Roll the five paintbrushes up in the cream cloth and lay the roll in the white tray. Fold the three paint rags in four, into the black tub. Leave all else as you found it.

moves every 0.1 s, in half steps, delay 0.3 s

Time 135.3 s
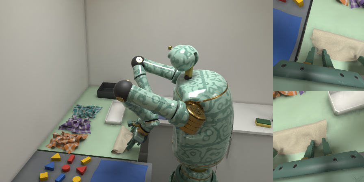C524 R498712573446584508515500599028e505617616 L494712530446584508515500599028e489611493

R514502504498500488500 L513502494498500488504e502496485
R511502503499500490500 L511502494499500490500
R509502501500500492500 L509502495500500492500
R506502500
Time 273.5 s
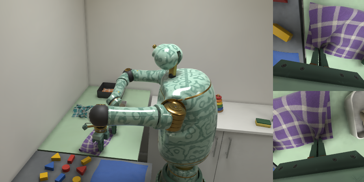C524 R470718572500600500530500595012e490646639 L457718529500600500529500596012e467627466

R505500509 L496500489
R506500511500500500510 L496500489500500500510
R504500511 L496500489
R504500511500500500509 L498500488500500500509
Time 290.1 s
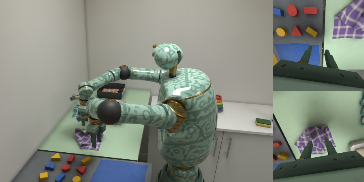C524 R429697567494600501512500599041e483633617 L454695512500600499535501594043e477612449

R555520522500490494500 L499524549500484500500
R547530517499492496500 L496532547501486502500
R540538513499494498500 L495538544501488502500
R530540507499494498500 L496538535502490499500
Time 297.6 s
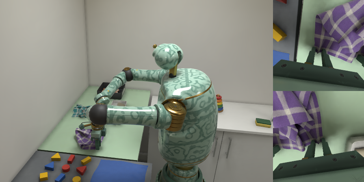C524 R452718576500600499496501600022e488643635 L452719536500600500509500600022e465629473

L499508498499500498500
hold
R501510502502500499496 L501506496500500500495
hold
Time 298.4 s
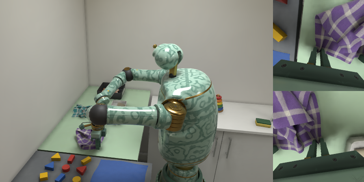C524 R452718576500600499496501600014e488643635 L452719535500600501509499600013e465629472

R501510502
hold
R501508502501500497497 L501506496500500500497
R501508504 L501508496
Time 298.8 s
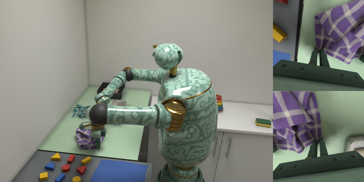C524 R452718576499600499496501600010e488643636 L452719535500600500509500600009e465629472

L501508496499498498504
R501510504500500500503
R501510502500500500495 L499508498497500499495
R501510504 L499508496
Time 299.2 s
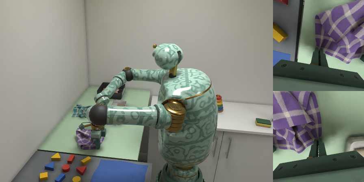C524 R452718577500600499496501600004e488643635 L452719535500600500510500600003e466629472

R501508504 L501508496500500500500
hold
hold
L499506498
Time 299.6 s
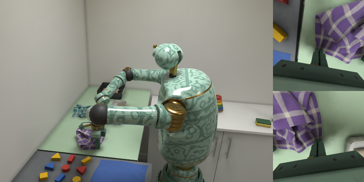C524 R452718577499600499496501600002e488643636 L452719535500600500509500600002e465629472

hold
R503510501
L501508497
R503508501
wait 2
R505500503501502497500 L501498497
R509490503501504497500 L503488497
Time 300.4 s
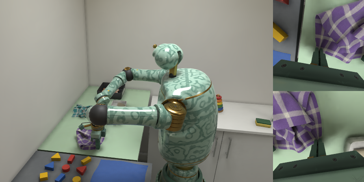C524 R452718577499600499496501600002e489643636 L452719535500600500509500600002e466629471

R514476504500506500500 L506474498498502501500
R516460503500508500500 L510460499498504501500
R520450504502510499500 L512448498
R526442502501512497500 L514440498499504498500
R530432503501512497500 L518430498
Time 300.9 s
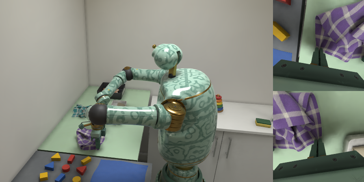C524 R453716577500600499499501600002e489642637 L452716534500600500509500600002e466627471

R537424503501512497500 L525422499500504500500
R540422502502508499500 L530420497
R542424499500506500500 L534422496499502498500
R544424499499506498500 L535424497
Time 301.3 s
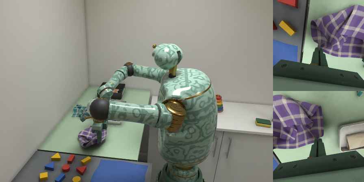C524 R459702578501600500507500600002e491633642 L455702534500600500512500599002e469617467

R544422499 L537424497499502498500
R544422499501504497500 L537424497
R543422497502504499500 L539424496
R543424497 L541424496e528452489
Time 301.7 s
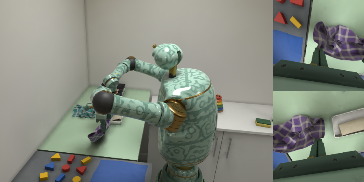C524 R467688578500600500512500599002e493626645 L461687533500600500514500599002e472610464

R545424496499502498500 L542424495500502500500
R544424494499502498500 L542424495
R544424493 L542426495
R539430492 L540432494
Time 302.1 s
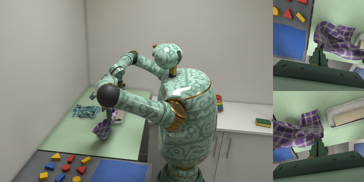C524 R475672578500600500514500599002e497617646 L469671532500600500514500599002e477600461

R536438493 L536440495
R530450495 L528450495
R524460497 L522460497
R518470498 L518470498
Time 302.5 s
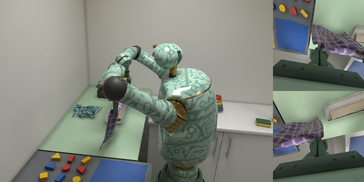C524 R484656577500600500515500599002e500608646 L477656531500600500515500599002e483593459

R512478498 L514478498
R508488498
L502496499
hold
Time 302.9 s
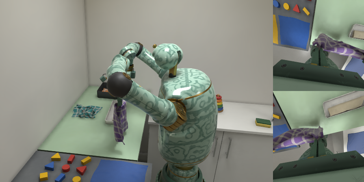C524 R490647576501600500515500599002e502603646 L483647531500600500515500599002e487588458

hold
hold
hold
hold
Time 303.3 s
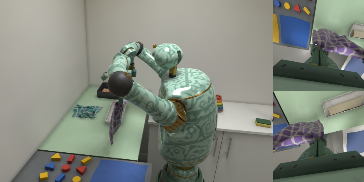C524 R490646576501600500515500599002e502602645 L483646530500600500515500599002e487588458

hold
hold
hold
hold
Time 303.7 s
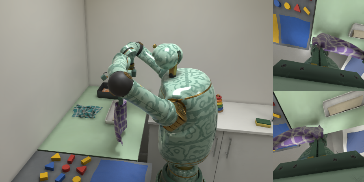C524 R490646576501600500515500599002e502602645 L483646530500600500515500599002e487588458

hold
hold
hold
hold
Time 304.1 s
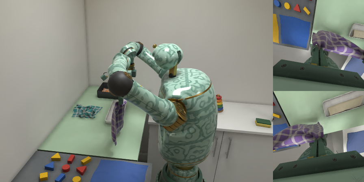C524 R490646576501600500515500599002e502602645 L483646530500600500515500599002e487588458

hold
hold
hold
hold
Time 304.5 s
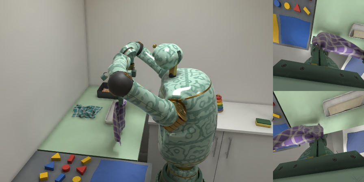C524 R490646576501600500515500599002e502602645 L483646530500600500515500599002e487588458

hold
hold
R506504500 L506504500
R510512499 L512512498
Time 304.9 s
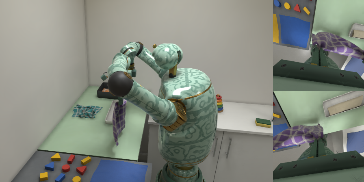C524 R490646576501600500515500599002e502602645 L483646530500600500515500599002e487588458

R516520497 L518520498
R520526496 L522526497
R522534497 L524536497
R518542498501500502500 L518542498
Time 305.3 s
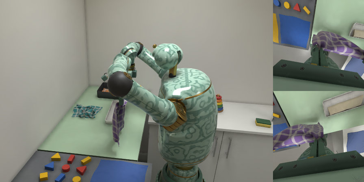C524 R491648575501600500515500599002e502604646 L485648530500600500515500599002e487589457

R500552500 L501552502
R480556502 L478556505
R460554506 L460554506e480522510
R448550508 L448550508
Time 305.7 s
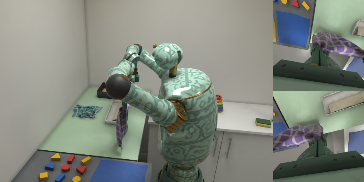C524 R495654575500600500515500599002e500607646 L488654530500600500515500599002e485591458

R442546510 L442546508
R440544508 L440544508
R438546509 L438544509
R440544508 L438544509
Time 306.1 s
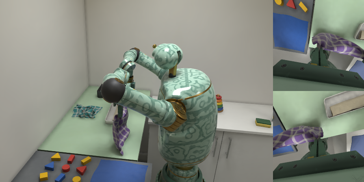C524 R488666576501600500515499599002e498614647 L481666531501600499515501599002e480596460

R438544509 L438544509
R438544509 L438544509
R438544509 L438544509
R438544509 L438542509
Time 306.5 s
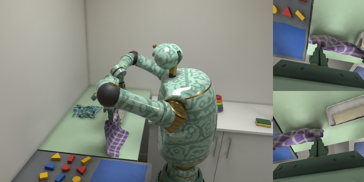C524 R475676578501600501515499599002e496619646 L468676533501600499515500599002e476602463

R438542509 L438542509
R438542509 L436542510
R435542508 L436542510
R437542507498500501500 L436542510
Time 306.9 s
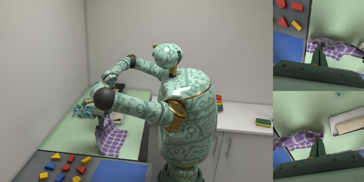C524 R462685580501600501515499599002e493624644 L455685535501600499515500599002e471609467

R435536508 L436536510
R436528510 L436528510
R438514509 L438514509
R442502508 L444502509
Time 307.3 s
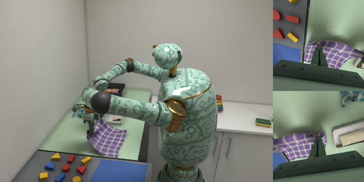C524 R449695582501600500515500599002e490630639 L442695537501600499515500599002e468616473

R451494505 L452494509
R459492504 L460494506
R470492503 L468494506
R480496502 L478496503
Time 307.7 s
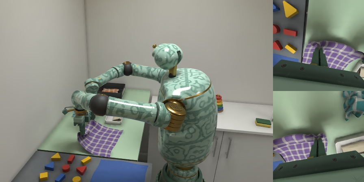C524 R436699584501600500515500599002e487633632 L429699539501600499515500599002e466621480

R490496501 L490496501
hold
hold
hold
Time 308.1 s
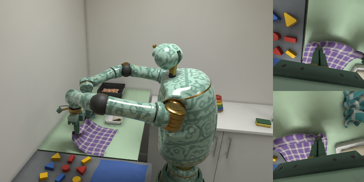C524 R429698585501600500515500599002e485633628 L422698540500600500515500599002e465623484

R508500498 L506500498
R515500493501502502500 L511502496
R522500491 L521502493500502500500
R530500488500504500500 L527502492500504500500
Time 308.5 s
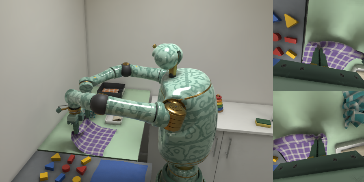C524 R428698585500600500515500599002e485633627 L422698540500600500515500599002e465623485

R540502487499506498500 L532502488500506500500
R548504485500506500500 L537504484
R553506481500506500500 L545506484500506500500
R559508479500506500500 L549510482500508500500e507486468
